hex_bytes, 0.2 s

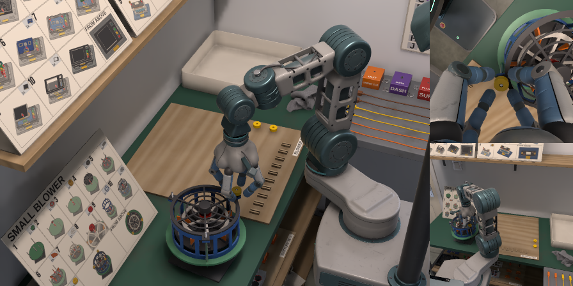R 30 1178 1225, 1 100 0, -91 1 41, 36, tips 0 -28 157, 28 0 157, 0 27 157, -28 0 157. Base. Camera 2218, -1 64 77, 100 2 0

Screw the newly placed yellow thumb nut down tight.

7FA8008007F981231CC71800800800800800800800800800800800800800800800
